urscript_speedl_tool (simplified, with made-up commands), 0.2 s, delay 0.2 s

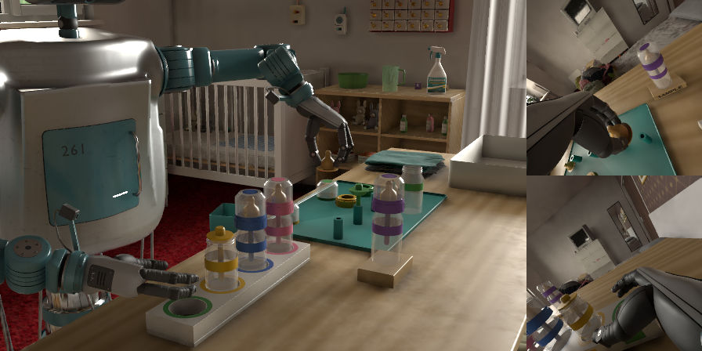R -146 407 937, 75 26 61, 63 0 -77, 72, tips 15 3 124, 22 90 125, 4 90 125. L 133 314 1312, 1 100 0, -98 1 18, 23, tips 15 -28 124, 21 -66 125, 4 -67 125. Base. Camera 1291, 0 25 97, 100 1 0

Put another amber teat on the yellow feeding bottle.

right: speedl(in_tool([0.000, 0.000, 0.000, 0.00, 0.00, 0.00]), a=5)
right: rq_move(64)
right: set_thumb([0.000, 0.000, 0.000])
right: set_index([0.000, 0.000, 0.000])
right: set_middle([0.000, 0.000, 0.000])
left: speedl(in_tool([0.210, 0.082, -0.055, 0.02, -0.01, 0.14]), a=5)
left: rq_move(232)
left: set_thumb([0.000, 0.000, 0.000])
left: set_index([0.000, 0.000, 0.000])
left: set_middle([0.000, 0.000, 0.000])
set_base([0.000, 0.000, 0.00])
